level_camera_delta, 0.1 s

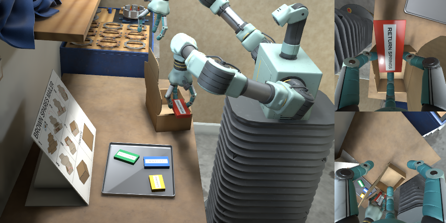R -19 628 1679, -25 97 -7, 94 26 24, 85, tips 0 -50 147, 44 25 147, -43 25 147. L 106 804 1399, 1 100 -1, -72 0 -69, 55, tips 0 38 146, 33 -19 146, -27 -15 145. Base. Camera 1787, 4 52 85, 100 -8 0

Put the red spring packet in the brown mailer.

R500500500t500500500i500500500m500500500 L475497581501500500485t500492498i492510497m503502500 B500500500
